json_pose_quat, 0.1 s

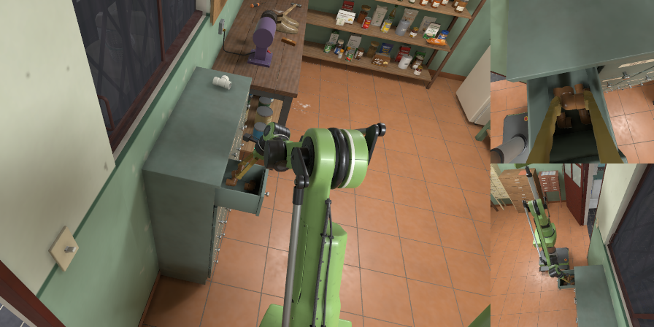R 319 -682 138, 42 0 -91, 2 -100 1, 45. Camera 265 201 1151, 3 -67 -74, -98 -18 12
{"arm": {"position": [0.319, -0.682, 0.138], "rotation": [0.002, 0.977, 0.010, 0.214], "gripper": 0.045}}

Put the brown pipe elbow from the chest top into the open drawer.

{"arm": {"position": [0.319, -0.681, 0.105], "rotation": [0.000, 0.977, 0.010, 0.212], "gripper": 0.039}}
